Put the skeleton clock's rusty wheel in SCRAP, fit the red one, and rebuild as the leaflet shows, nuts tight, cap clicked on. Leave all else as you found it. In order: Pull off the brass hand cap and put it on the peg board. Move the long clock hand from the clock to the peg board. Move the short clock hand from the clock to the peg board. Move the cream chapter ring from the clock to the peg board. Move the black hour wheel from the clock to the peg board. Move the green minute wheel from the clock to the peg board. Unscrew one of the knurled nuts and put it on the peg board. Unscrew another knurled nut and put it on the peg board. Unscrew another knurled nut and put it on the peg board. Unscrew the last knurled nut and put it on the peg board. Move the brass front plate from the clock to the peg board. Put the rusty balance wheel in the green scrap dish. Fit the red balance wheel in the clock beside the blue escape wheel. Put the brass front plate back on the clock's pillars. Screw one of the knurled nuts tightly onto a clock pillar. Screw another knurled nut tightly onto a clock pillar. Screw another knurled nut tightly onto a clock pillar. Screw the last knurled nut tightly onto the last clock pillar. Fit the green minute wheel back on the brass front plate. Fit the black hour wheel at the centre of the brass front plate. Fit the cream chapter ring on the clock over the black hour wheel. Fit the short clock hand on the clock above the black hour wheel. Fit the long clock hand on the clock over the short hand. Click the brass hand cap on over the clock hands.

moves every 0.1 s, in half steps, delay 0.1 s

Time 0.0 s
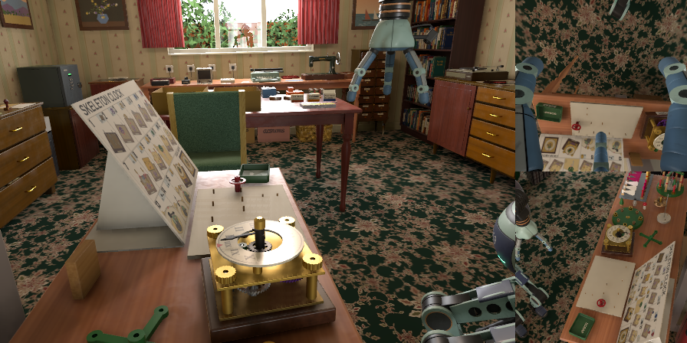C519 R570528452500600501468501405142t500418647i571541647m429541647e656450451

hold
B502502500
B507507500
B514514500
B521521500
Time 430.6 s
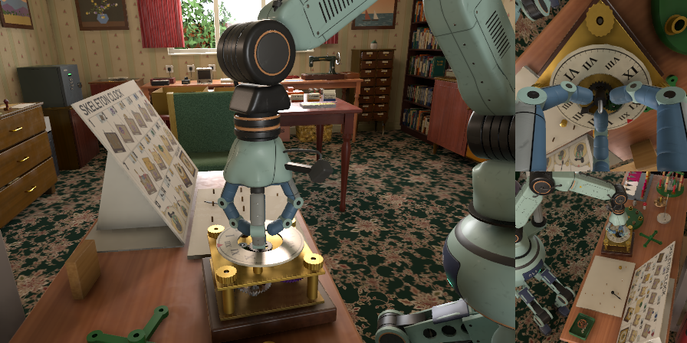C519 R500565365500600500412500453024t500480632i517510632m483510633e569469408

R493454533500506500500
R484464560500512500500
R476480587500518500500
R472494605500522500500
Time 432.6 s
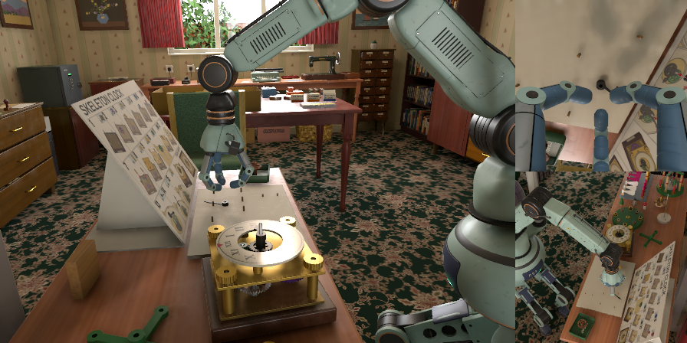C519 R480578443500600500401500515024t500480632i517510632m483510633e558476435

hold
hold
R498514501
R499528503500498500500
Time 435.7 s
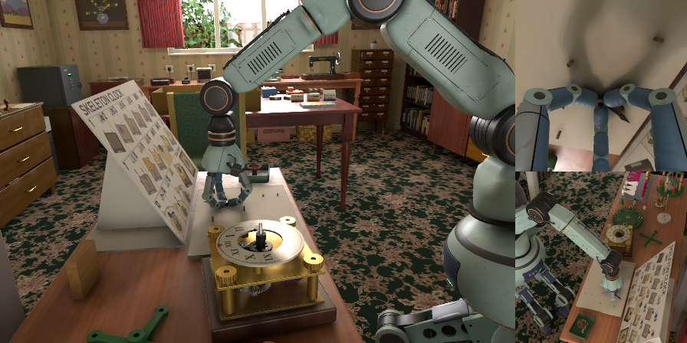C519 R480589443500600500401500513010t500486631i511506632m489506632e555481436

R500446500500496500500
R500434500500490500500
R500420500500486500500
R503412492501484497500
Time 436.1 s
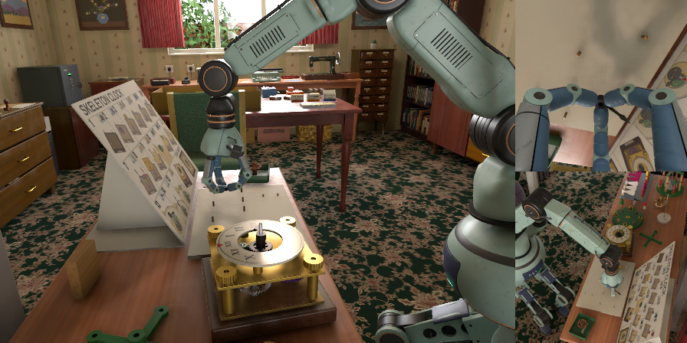C519 R480578443500600500400500509010t500486631i511506632m489506632e559476435

R507410474501484497500
R513426452500484500500
R522450425500482500500
R527474405500482500500
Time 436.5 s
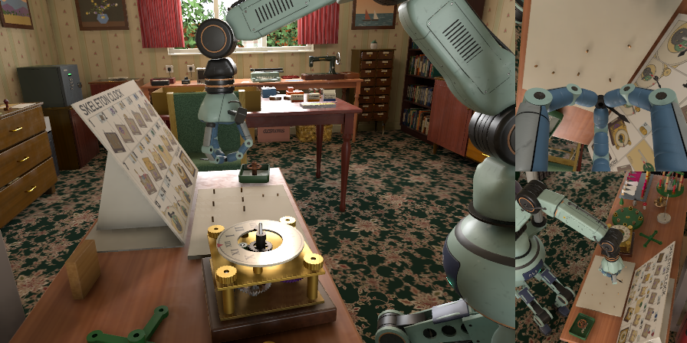C519 R481559438500600500400500497010t500486631i511506632m489506632e565470433

R526490396500482500500
R527498397499480498500
R529500396499480498500
R530500394499482498500
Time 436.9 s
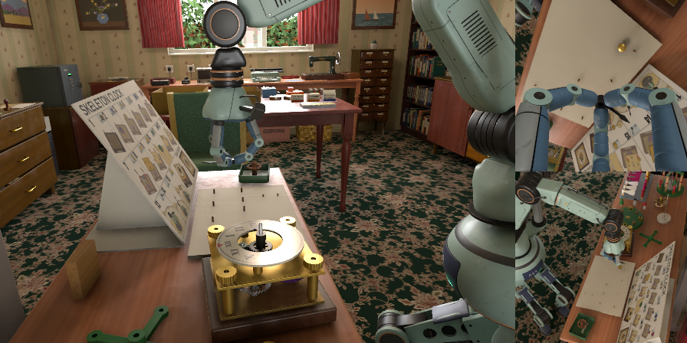C519 R487556416500600501401500483010t500486631i511506632m489506632e570466426

R529500396497482499500
R527500397497482499500
R526500396498480501500
R526502396500480500500
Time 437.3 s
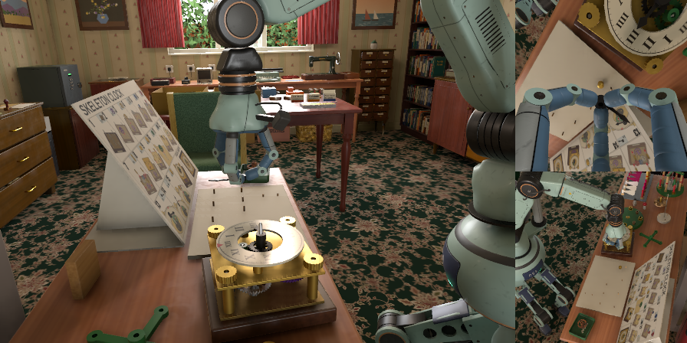C519 R493556393500600500405500469010t500486631i511506632m489506632e572465419

R529504396500482500500
R524508408499484498500i497497498
R519518433497488499500
R511522460497492499500
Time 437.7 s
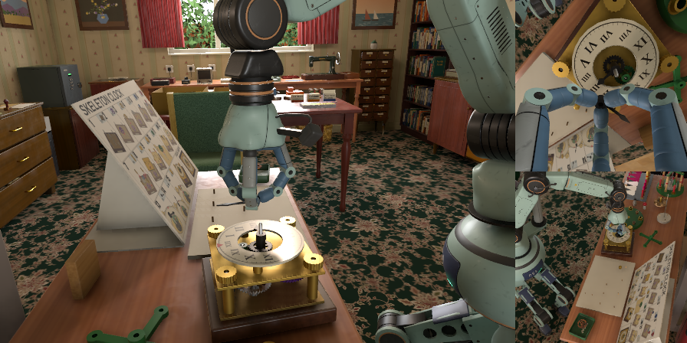C519 R499557371500600501410501456010t500486631i511506632m489506632e571466411

R505514484
hold
hold
hold
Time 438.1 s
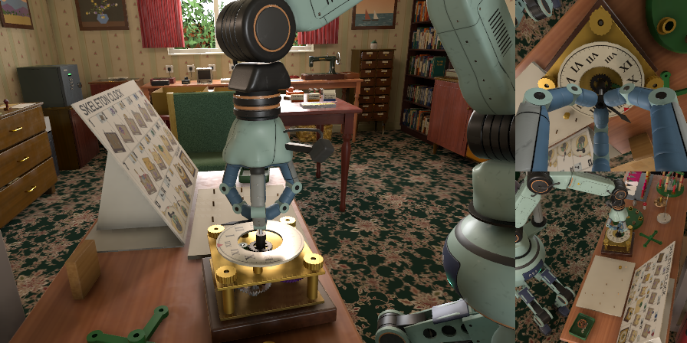C519 R500560366501600500412501453010t500486631i512506632m489506632e570467409

hold
R498504501
R500506500
R500508500
